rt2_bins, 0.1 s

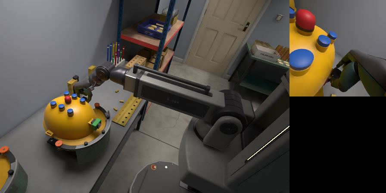R 668 59 192, 0 7 -100, 100 2 0, 17, tips 15 22 122, 15 73 123, 7 36 86, -8 31 78, -18 32 70. Base. Camera 244 534 782, 18 -74 -65, -91 -38 18

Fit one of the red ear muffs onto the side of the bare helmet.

0 129 129 133 128 130 128 207 128 128 128 128 128 128 128 128 128 128 128 128 128 128 128 128 128 128
